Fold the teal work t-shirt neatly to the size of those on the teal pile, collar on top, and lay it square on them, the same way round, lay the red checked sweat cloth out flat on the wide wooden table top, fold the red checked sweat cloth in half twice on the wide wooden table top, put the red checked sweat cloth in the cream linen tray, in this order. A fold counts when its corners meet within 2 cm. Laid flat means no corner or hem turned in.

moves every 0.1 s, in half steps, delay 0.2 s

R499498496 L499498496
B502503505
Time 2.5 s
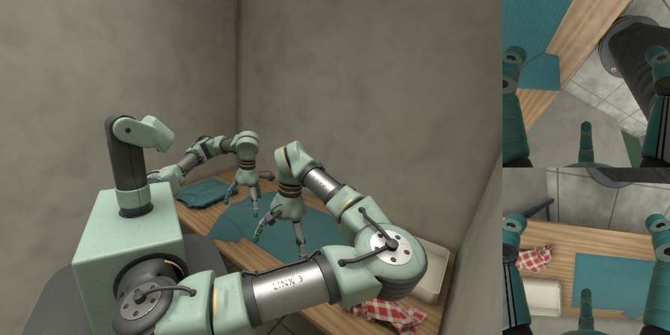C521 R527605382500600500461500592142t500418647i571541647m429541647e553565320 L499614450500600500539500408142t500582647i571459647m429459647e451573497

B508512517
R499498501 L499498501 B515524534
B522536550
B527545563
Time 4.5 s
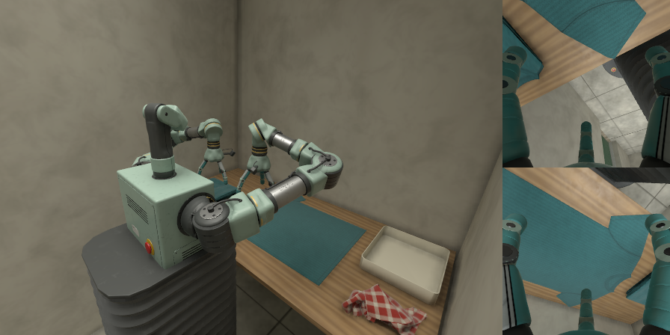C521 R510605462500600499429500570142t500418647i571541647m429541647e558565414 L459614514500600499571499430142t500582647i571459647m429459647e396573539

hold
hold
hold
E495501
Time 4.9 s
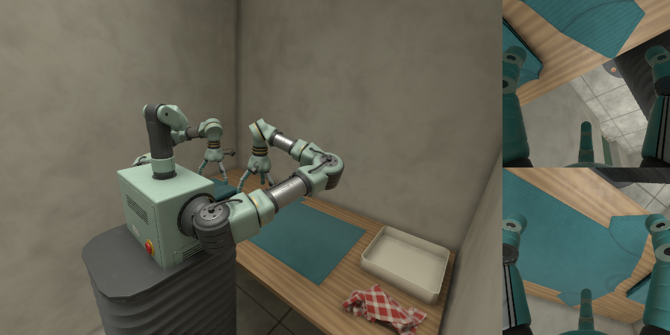C521 R511605461500600500429500570142t500418647i571541647m429541647e558565414 L459614514500600500571500430142t500582647i571459647m429459647e396573539

E475506
E447513
E425518
E423519
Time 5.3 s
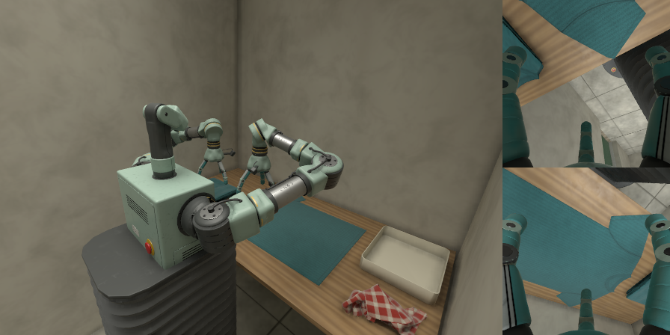C521 R511605462500600500429500570142t500418647i571541647m429541647e558565414 L459614514500600500571500430142t500582647i571459647m429459647e396573539

E444513
hold
hold
hold
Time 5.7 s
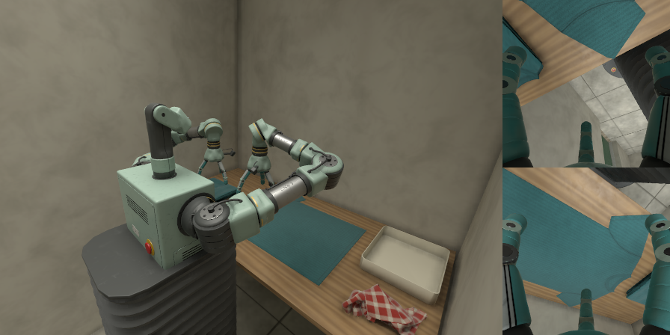C521 R511605461500600500429500570142t500418647i571541647m429541647e558565414 L459614514500600500571500430142t500582647i571459647m429459647e396573539

hold
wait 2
R507500493500496500500t500503500i498499500m502499500 L501500499500498500500t500497500i498501500m502501500
R519504491500494500500t500505502i494496503m506496503 L504502504500494500500t500494502i493504503m507504503
R530510485500488500500t500503500i498499500m502499500 L505508509500488500500t500497500i497501500m503501500
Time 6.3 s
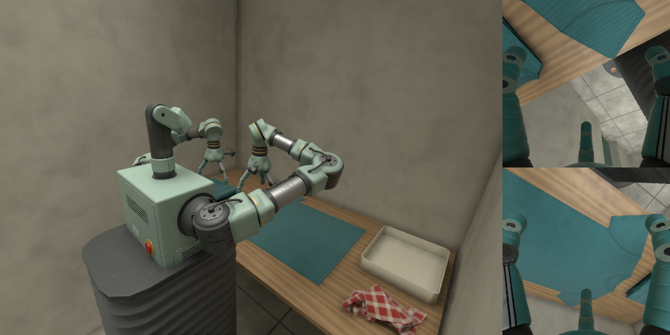C521 R511605462500600500429500570142t500418647i571541647m429541647e558565414 L459614514500600500571500430142t500582647i571459647m429459647e396573539

R541514483500486500500t500505501i494496502m507496502 L508510514500484500500t500495501i493504502m507504502
R551520479500482500500t500514503i482489504m518489504 L509514519500480500500t500486503i482511504m518511504
R559522477500478500500t500502499i499500498m501499498 L511518523500478500500t500498499i499501499m501501499
R567528475500472500500t500499498i503502497m497502497 L511522526501474501500t500501498i503498497m497498497
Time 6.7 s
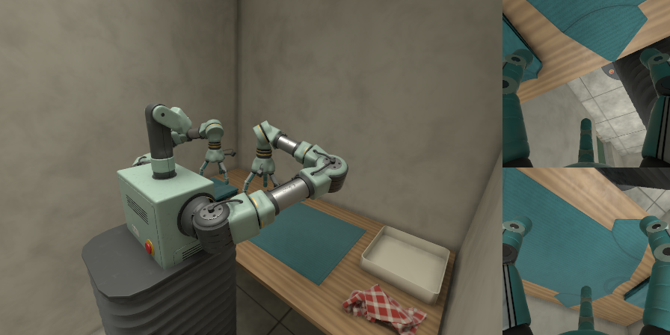C521 R516607460500600499424500565133t500425648i565537649m436537649e561565410 L460615516500600499576499435133t500575648i564463648m436463648e396574539

R574532471500468500500t500497497i506504496m494504496 L512526530501470501500t500503497i506497496m494497496
R580536471501466499500t500502499i500500498m500500498 L513528531503466500500t500498499i500500498m500500498
R581538470501466499500t500506500i497498500m503498500 L513532531501464499500t500494499i497502499m503502499
R579540472501464499500t500506500i496498500m504498500 L513532531501464499500t500494500i496502500m504502500
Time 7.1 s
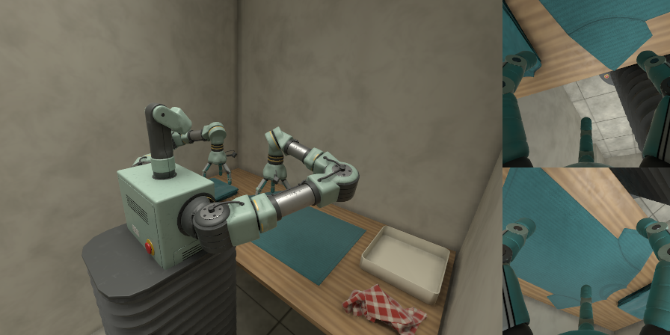C521 R527612456500600499415500552128t500428647i563536647m438536647e565568401 L462620521500600499585500447127t500572647i562464647m438464647e397576539

R576540472500464500500t500504501i495497501m505497501 L513534531500464500500t500493501i492504501m508504501
R573542472500464500500t500512501i483490502m517490502 L513534531500464500500t500485502i480511502m520511502
R571542474500464500500t500501500i496498500m504498500 L513536529500464500500t500499500i496502500m504502500
R567544475501464499500t500499499i499499499m501499499 L512536527501464499500t500502499i501500499m499500499
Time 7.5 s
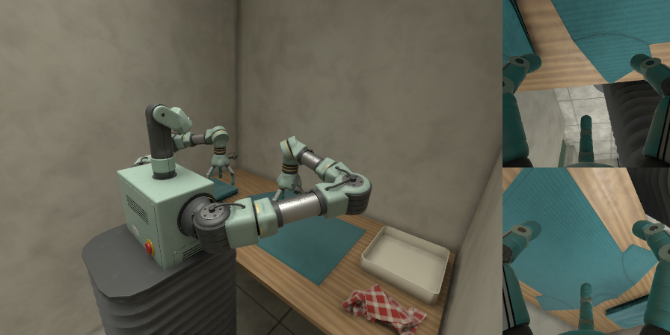C521 R540619451500600500406500533116t500434647i557533647m443533647e569571389 L465626527500600500594500466111t500564647i555468647m445468647e397580540

R563544476501464499500t500498499i500500498m499501498 L511536526501464499500t500504499i503498499m497498499
R559544477500464500500t500502499i498499499 L509536524501464499500t500498499i500500499m500500499
R557546479500464500500t500506500i496498500m504498500 L509538524500464500500t500494500i497502500m503502500
R556546480500464500500t500507500 L508540523500464500500t500491500i493504500m507504500
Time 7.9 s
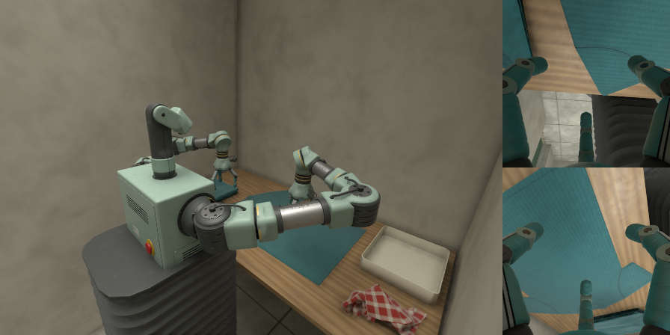C521 R552627447500600500401500513105t500437647i551529647m449530647e571574380 L467632532500600500599500487104t500562647i551471647m449471647e398585540

R553548480501464499500i496497500m505497500 L508540523500464500500t500485500i483510499m517510499
R549548481501464499500 L508542520500464500500t500498500i498501500m502501500
R544550483500464497500t500502500i496498500m504498500 L507542519500464500500t500501500i501500500m499500500
R543550484499464499500t500502500i496498500m503498500 L507542519501464501500t500501500i504498500m496498500
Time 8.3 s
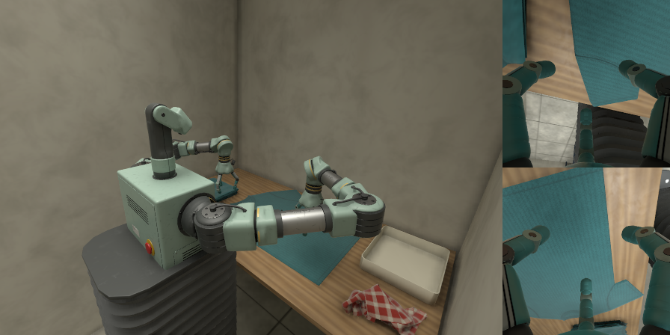C521 R561635444499600500400499492094t500444647i547527647m453527647e571578374 L469639536500600499600500508078t500549647i540477647m460477647e399590540

R539550485500464500500t500506500i496498500m504497500 L505542517503464500500t500496500i498501500m502501500
R537550487500464500500t500503500i496498500m504498500 L507544516501464499500t500495500i498501500m502501500
R533552488501464499500t500504500i496498500m504498500 L505546514501464499500t500495499i492504499m508504499
R530554488501464499500t500505500i496498500m504498500 L504546513500464500500t500497500i497502500m503502500
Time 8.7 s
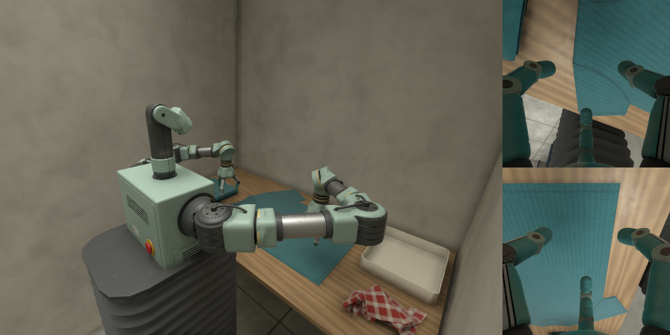C521 R569644441499600500404499471085t500448647i543525647m457525647e572581371 L470647539500600500596500529082t500550647i542476647m458476647e400595540

R527554491501464499500i496497500m504497500 L504546513500464500500t500494499i493504499m507504499
R524554491500466500500t500505500i496498500m504498500 L503546509500466500500t500484498i483510496m517510496
R520552492500466500500t500505500i496497500m504498500 L503546509500466500500t500495500i497502500m503502500
R516548493500470500500t500505500i496498500m504498500 L501542507501470499500t500499501i499501501m501501501e510540493
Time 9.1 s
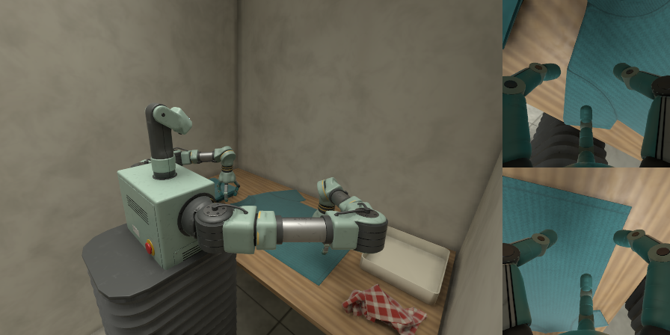C521 R574653440500600500413500451074t500453647i539522647m462522647e572585369 L471655542500600500587501549067t500543646i536479646m464479646e401600539

R511544495500472500500t500505500i495498500m504497500 L501536507501472499500t500502501m497498502
R510536496501476499500t500505500i496498500m504498500 L500532503501476499500t500499501i501499501m499499501
R506530497501480499500t500505500i495497500m504497500 L500526503500480500500t500497500i498501500m502501500
R503522497501484499500t500505500m504498500 L500520500500484500500t500497499i495503499m505503499
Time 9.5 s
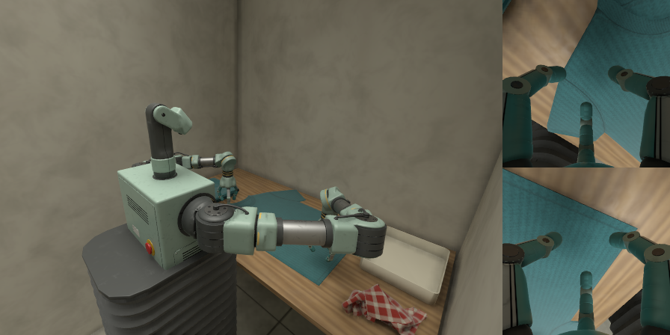C521 R577662439499600500423499436063t500459647i534520647m466519647e572589369 L472662543500600500577500563058t500538646i531482646m469482646e401606538

R503518497500488500500t500504499i495497499m505497499 L500514500500488500500t500490497i486508496m514508496
Rt500511497i487492496m514492496 L499508499t500497499i497502499m504502499
Rt500503499i496498499m504498499 Lt500492499i492505498m508505498
Rt500498501i503502501m497502501 Lt500504502i507496502m493496502
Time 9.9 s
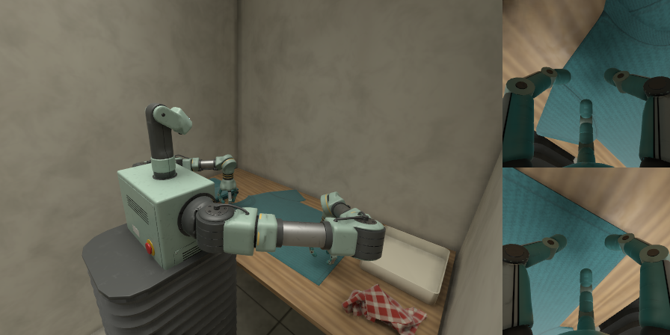C521 R578666438500600500429500429051t500466646i528516646m471516646e572591369 L472666543500600500571500570040t500531645i523487644m477486645e402610537

Ri507504502 Lt500504502
hold
Li503498501
hold
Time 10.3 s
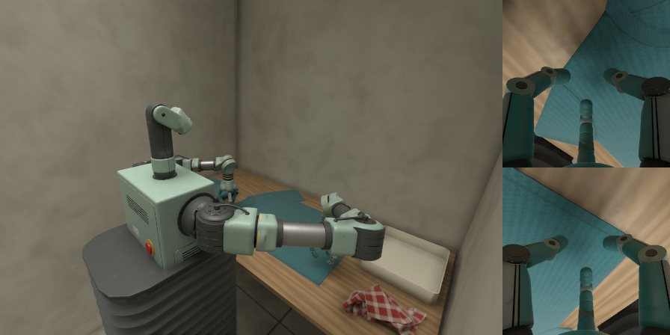C521 R578667438500600500430500429050t500466646i528516646m472516646e572592370 L472667543500600500571500571048t500533646i528484646m473484646e402610537

hold
R497496497 L499494499
hold
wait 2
R497496500
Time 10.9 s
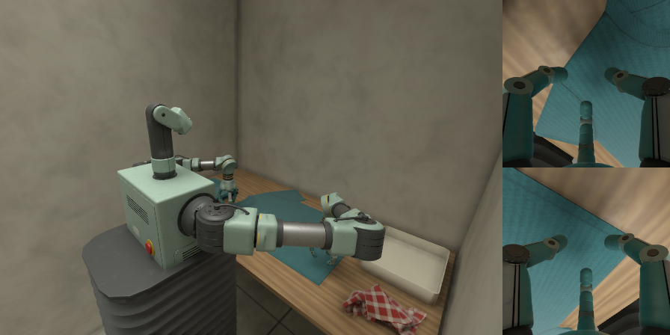C521 R578666438500600500429500429051t500466646i529517646m471517646e572592369 L472666543500600500571500571052t500534647i530483647m471483646e402610537

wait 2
R499500499 L499502499
R499506499 L497506500
R501514499 L499514501
R503520500 L498518504
R504524502 L500524506
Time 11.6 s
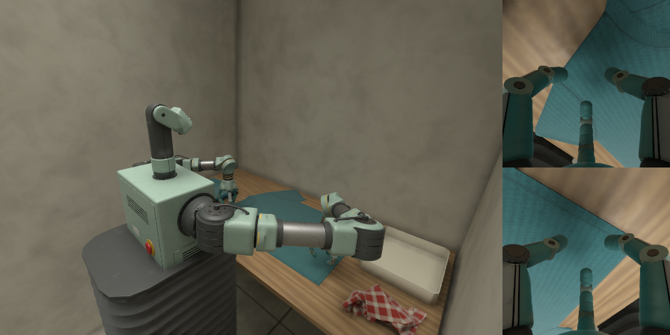C521 R578667438500600500429500429052t500466646i529517646m471517646e572592369 L472667544500600500571500571052t500534647i530483647m471483646e402610537

R504528502 L500528506
R504530502 L500530506
R506530503 L500530506
R504528502 L500528506
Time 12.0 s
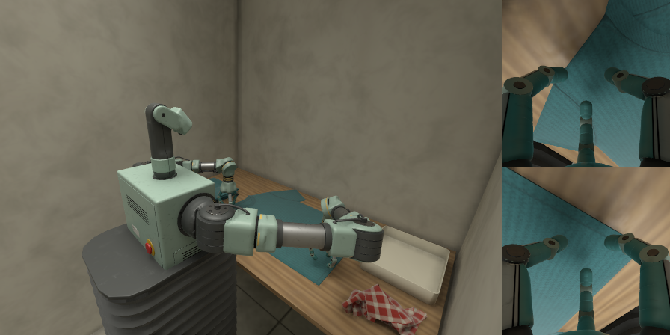C521 R579671439499600500429500429052t500466646i529517646m471517646e572594370 L472671545500600500571500571052t500534647i530483647m471483646e402612537

R504524502 L500526506
R501518501 L500520503
R501514501 L500512503
L500506500
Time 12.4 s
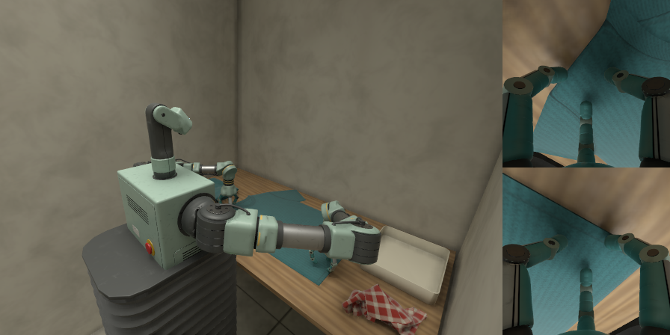C521 R580676439499600500429499429052t500466646i529517646m471517646e571597372 L472676546500600500571500571052t500534647i530483647m471483646e402615536

hold
hold
hold
R499500499 L499500499
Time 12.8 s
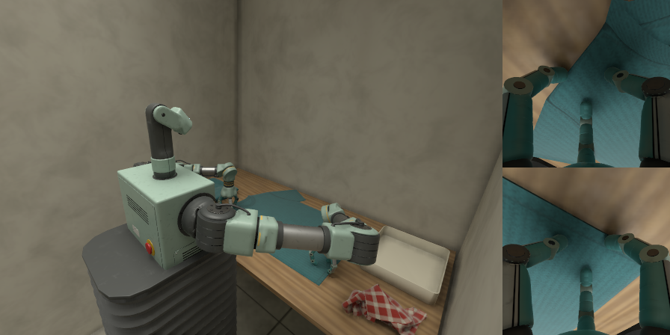C521 R580678439500600500429500429052t500466646i529517646m471517646e571598372 L473678546500600500571500571052t500534647i530483647m471483646e403616536

L499502499
R499502499 L499504499
R499502499
L499502499
R499502499
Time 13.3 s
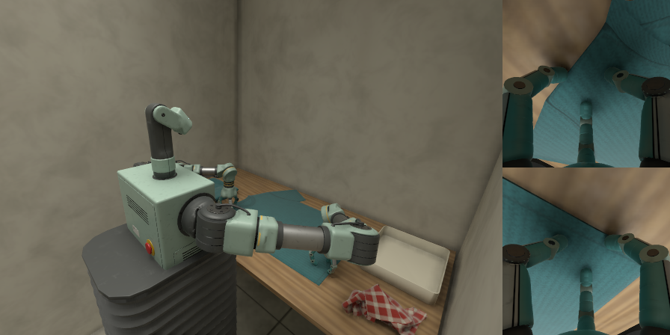C521 R580678439500600500429500429052t500466646i529517646m471517646e571598372 L473679546500600500571500571052t500534647i530483647m471483646e403616536

hold
Rm499500500
Lm499500501
Lt500501500
Rt500503499i496498499m504498499 Lt500497499i496502499m503502499
Rt500511497i487492496m513492496 Lt500491498i489506497m510506497
Rt500517494i479487491m522488491 Lt500485495i482510493m517510493
Rt500517494i480488491m521488491 Lt500486495i484510493m517510493
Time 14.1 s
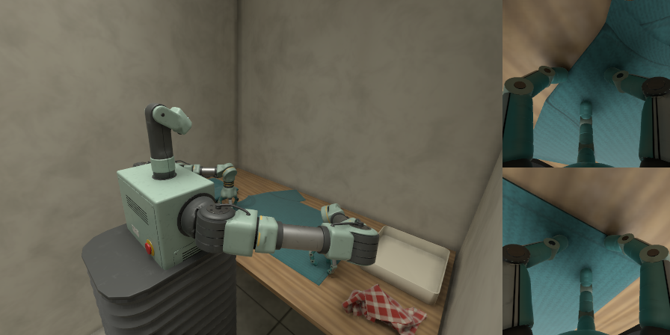C521 R580679439500600500429500429048t500467646i527516646m472516646e571598373 L473679546500600500571500571048t500532646i528484646m472484646e403616535

Rt500508498i491495497m509495497 Lt500493499i492505498m508505498
Rt500501501i499500501m501499501 Lt500499501i499501501m501501501
Rt500494504i508505505m492505505 Lt500505503i506496504m494496504
Rt500489505i514508507m485508507 Lt500509503i511493505m489494505
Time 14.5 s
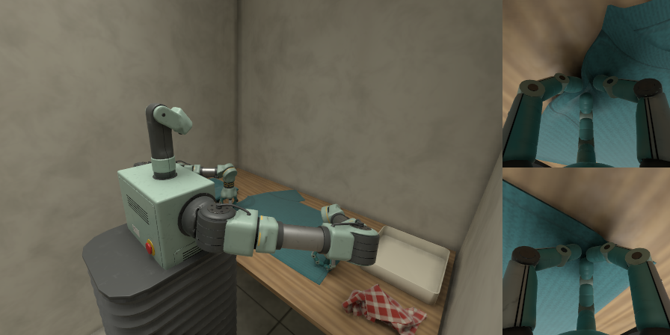C521 R580679439500600500429500429007t500484641i508505638m492505639e571599373 L473679546500600500571500571014t500518642i512493641m488493641e403617535

Rt500488504i515508506m485509506 Lt500510503i512493504m489493504
Ri510506504 Lt500508503
Rt500493502i506504502m494504502 Lt500507502m494496502
Rt500495501i505503501m495503501 Lt500506502m495497502
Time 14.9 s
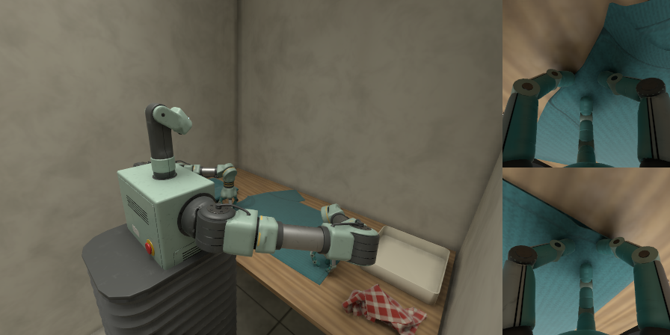C521 R580679439500600500429500429034t500474646i521512645m479512645e571599372 L473679546500600500571500571035t500526645i523487646m478488645e403616535

Rt500495501i505503501
Rt500501500i498499500m502499500 Lt500498500i497502499m502501500
Rt500508498i490494497m510494497 Lt500491497i490506496m510505496
Rt500516494i482490492m518489492 Lt500486495i483510493m517509493
Rt500518493i480488489m521488489 Lt500488496i485508494
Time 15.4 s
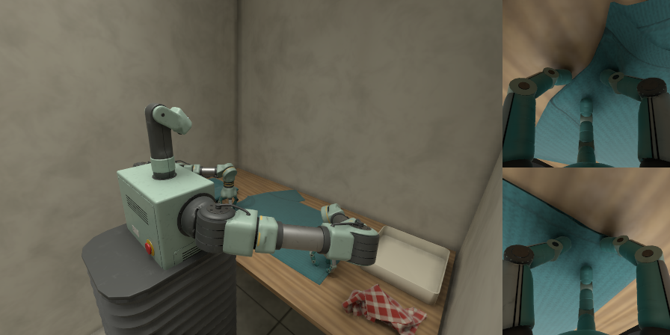C521 R580679439500600500429500429039t500471646i523513646m477514646e571598373 L473679546500600500571500571038t500527646i524486646m477487646e403616535

Rt500509497i490494495m510494495 Lt500495499i494503498m506504498
Rt500490505i513508507m487507507 Lt500499501i500500502m500500502
Ri515510509 Lt500502502i504498503m497498503
Rt500493504i510507506m490507506 Lt500501502i503499503
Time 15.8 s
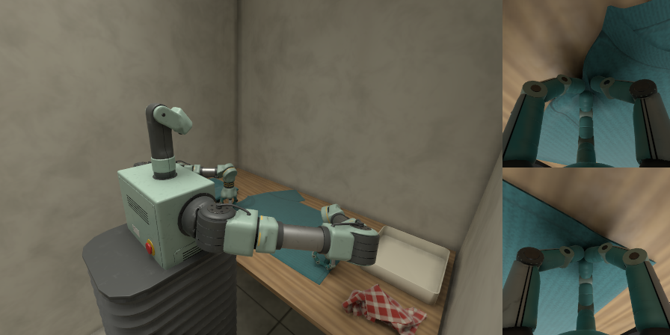C521 R580679440500600500429500429002t500488641i507503638m493503639e571599373 L473679546500600500571500571008t500515642i509494640m491495640e403616535

Ri502501502m498502502 Li503499502m497499502
Rt500504500i495497499m506497499 Lt500501501i503499502m497498502
Lt500502501i502499502
Rt500506498i492495497m508495497 Lt500500501i500500501m500500501
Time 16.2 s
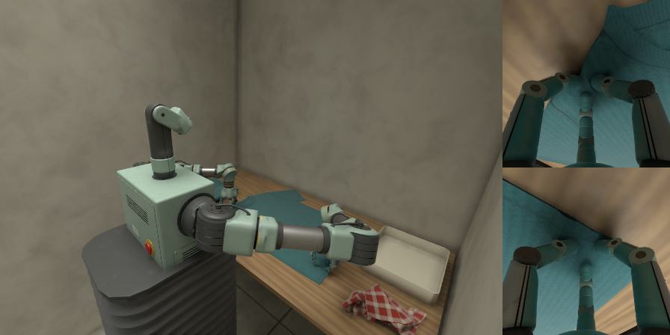C521 R580679439500600500429500429025t500479646i517510646m482510646e571599372 L473679546500600500571500571014t500516644i513493644m488493643e403616535

Rt500506498i493496497m507496497
Rt500509496i489494494m511494494 Lt500495499i493504497m506504498
Rt500511495i487492492m513493492 Lt500490495i486508492m513508493
Rt500515492i482490487m518490487 Lt500483491i479512486m520512486
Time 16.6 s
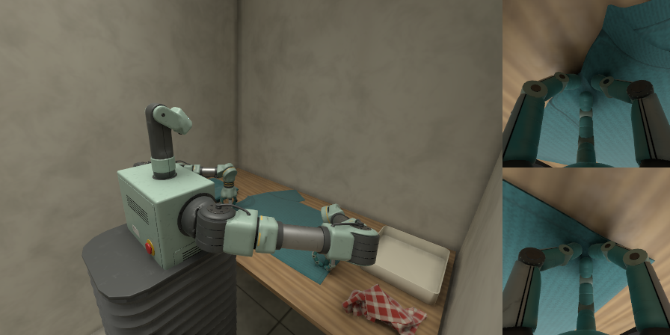C521 R580679439500600500429500429007t500486644i509505643m491505643e571599373 L473679546500600500571500571014t500515645i514492645m487492645e403616535

Rt500513493 Lt500485492i483510488m517510488
Rt500515491i480489485m520489485 Lt500482490i481511486m519511485
Rt500516490i479489484m521489484 Lt500481488i480512484m520512483
Lt500481488m521513483
Ri479489483m522489483 Lt500480487i479513483m522513482
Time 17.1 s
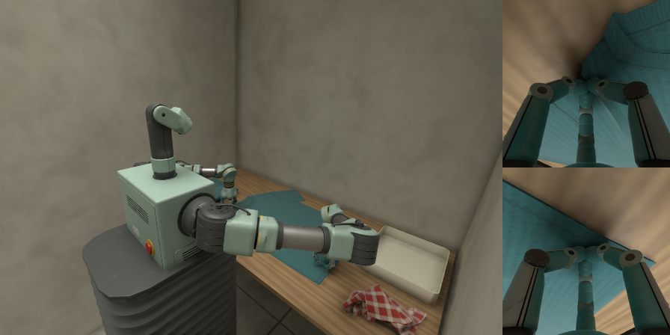C521 R580679439500600500429500429000t500492642i505502641m495501641e571599373 L473679546500600500571500571000t500509643i505497641m495497641e403616535

hold
Rt500517490i478489483
hold
hold
Rt500517489i478488482m523488482
hold
Rt500518488
Ri477488481m523488481
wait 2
R499492499 L499492499
R500486500 L500486500
R500476500 L500476500
R500470500 L500470500i478513482
R500462500t500495504i505504505m496504505 L499462501
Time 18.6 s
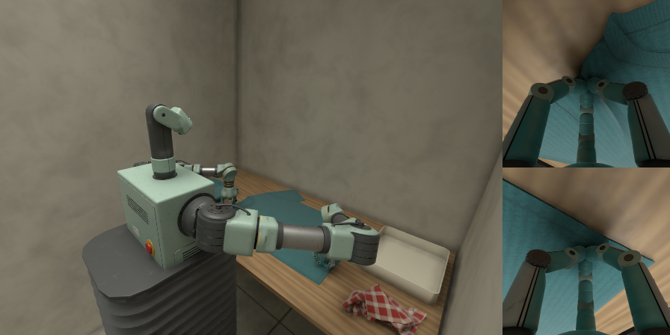C521 R580678440500600500429500429000t500493642i505502641m495502642e571598372 L473678546500600500571500571000t500509643i505497641m495498641e403616536

R501458501t500497504i503503505m497503505 L500458503
R500454503i502502504m498502504 L501456501
R500454503t500503501i498500501m502499501 L501456501
R500458503t500504500i497498500m504498500 L501458501
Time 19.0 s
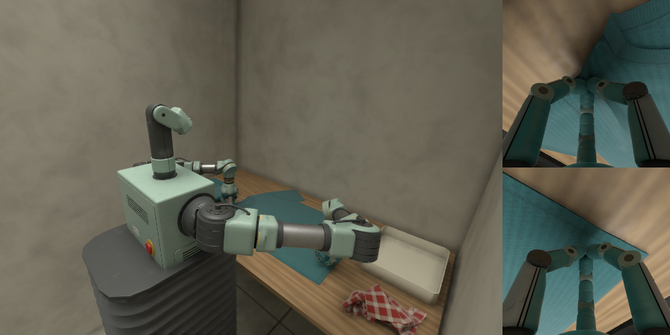C521 R581672440500600500430500429003t500489646i508505646m492504646e572595372 L473672547500600500571500571000t500509644i505497641m495498641e403613537

R500468500t500505500i496498500m504498500 L500468500
Rt500505498i495497497m506497497
Ri495497497 L499492499
Rt500505498i494497497m506496497
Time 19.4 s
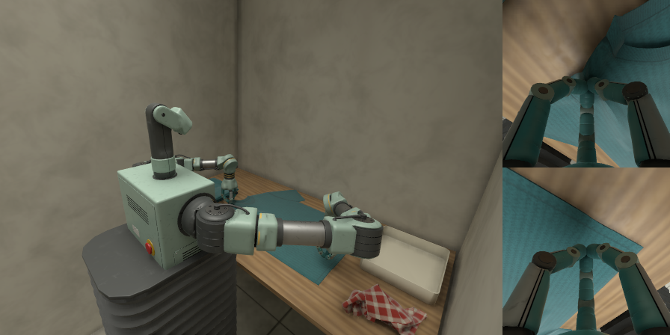C521 R581666440500600500429500429000t500492647i507504647m493504648e572592372 L474666547500600500571500571000t500509644i505497641m495498641e403609538

L499498499
hold
hold
Rm506496496
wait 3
R499498499500498500500t500503498i496497498m504497498
R499500499500496500500t500498499i501500499m499500499
R499502499500494500500t500497499i502501499m498502499
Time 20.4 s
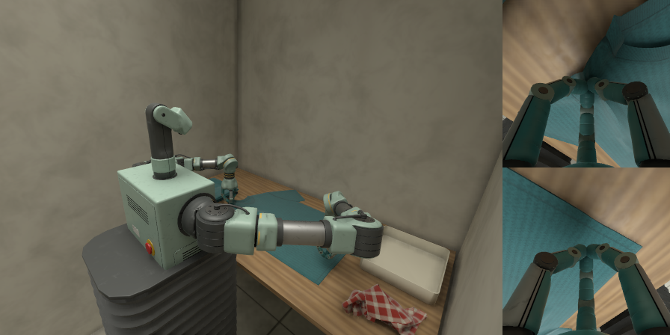C521 R581666440500600500429500429000t500493647i507504647m494504647e572592372 L474666547500600500571500571000t500509644i505497641m495498641e403609538

R499502499500494500500t500492499i507504499m493504499
R499502499500492500500t500497500i503502500m497502500
R499504499500490500500t500493500i507504500m493504500
R499504499501490499500t500496500
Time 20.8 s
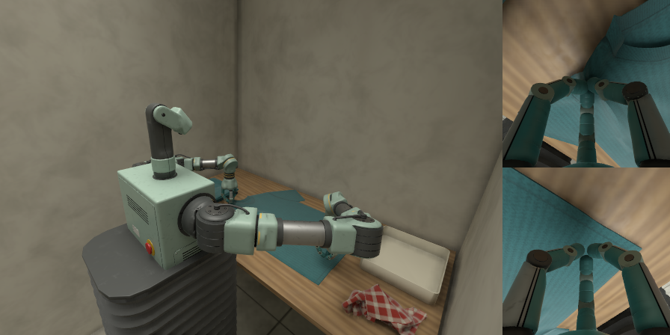C521 R581667440499600500432499427008t500487646i510506646m490506646e572592372 L474666547500600500571500571000t500509644i505497641m495498641e403609538

R500506500501488499500t500493500i506504500m493504500
R500506500501488499500t500496500m496502500
R499506499500486500500t500494500i505503500m495503500
R497506500500486500500m496502500
